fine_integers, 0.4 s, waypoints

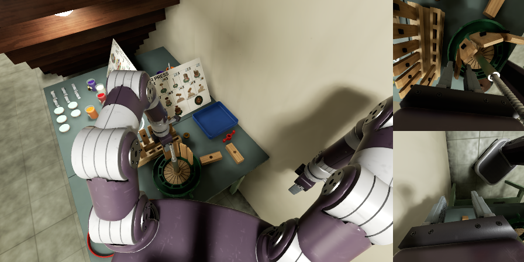R 339 -342 216, 0 0 -100, -78 63 0, 60. L 424 240 198, -1 -1 -100, -71 -70 1, 28. Base. Camera 13 13 973, 56 11 -82, 19 -98 0
33871,-34188,21565,13558,-28311,-64,5950,42376,23994,19840,28888,-12110,-89,2791,0,0,0

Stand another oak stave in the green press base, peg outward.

33857,-34185,21565,13559,-28311,-62,5950,42297,25397,27086,28910,-12124,-37,2791,8,11,-4
